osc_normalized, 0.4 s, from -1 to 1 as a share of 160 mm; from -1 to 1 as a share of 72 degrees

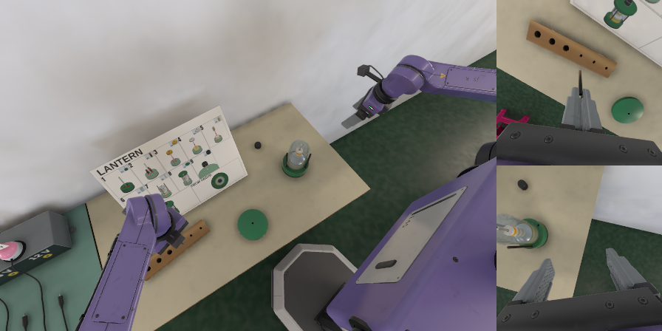R 403 -349 214, 33 7 -94, 21 -98 0, 82. L 477 321 178, -2 4 -100, 20 -98 -4, 4. Base. Camera 249 238 814, 37 -30 -88, -67 -74 -3

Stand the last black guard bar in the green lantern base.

[0.000, 0.000, 0.000, 0.000, 0.000, 0.000, -0.75, -0.123, -0.026, 0.038, 0.000, 0.000, 0.000, 1.00, 0.000, 0.000, 0.000]
